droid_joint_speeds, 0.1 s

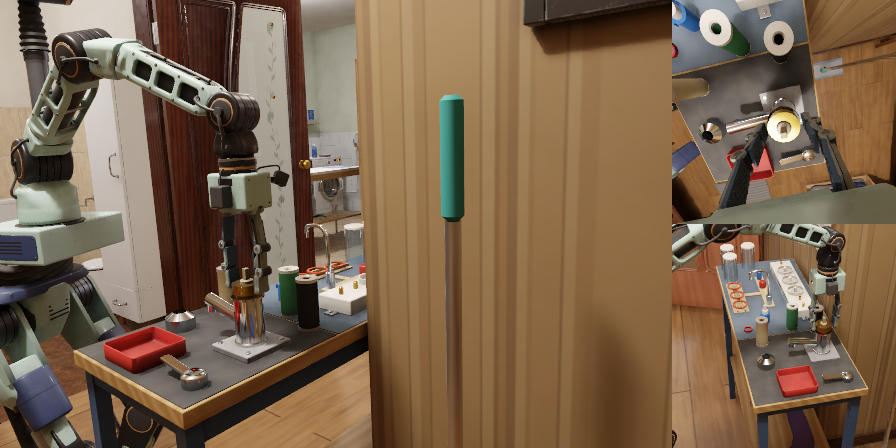R joints 28 52 19 67 -17 64 104, 628 -191 127, 0 -1 -100, 93 -38 0, 60. Torso joints 364. Camera 1028 -974 365, -28 94 -17, 96 28 -5

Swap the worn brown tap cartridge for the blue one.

[-0.01, 0.02, -0.01, -0.03, 0.02, 0.02, 0.06, 0.56, 0.000]
